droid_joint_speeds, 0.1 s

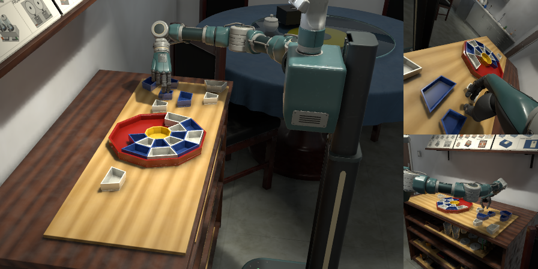R joints 75 53 -71 53 115 -98 -103, 559 -356 81, 1 1 -100, -24 97 0, 14, tips 15 32 124, 23 61 126, 6 62 125, -10 40 66, -21 39 60. Torso joints 655. Base. Camera 168 1489 944, 11 -86 -49, -99 -15 3

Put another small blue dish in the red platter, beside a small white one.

[0.05, -0.19, -0.02, -0.56, -0.11, -0.21, -0.48, 0.84, 0.000, 0.000, 0.000, 0.000, 0.000, 0.000, 0.000, 0.000, 0.000, 0.000, 0.000, 0.000, 0.000, 0.000, 0.000, 0.000, 0.000, 0.000, 0.00]
